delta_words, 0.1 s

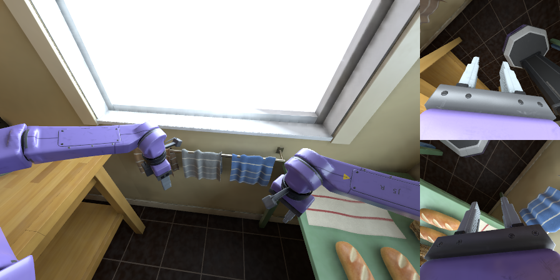R 219 490 222, -1 100 0, -61 0 79, 45. L -170 490 332, 0 100 0, 61 0 -79, 45. Base. Head 9 41. Camera 1452, 0 66 75, 100 0 0

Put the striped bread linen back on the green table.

R right 0 L right 0 B503500484
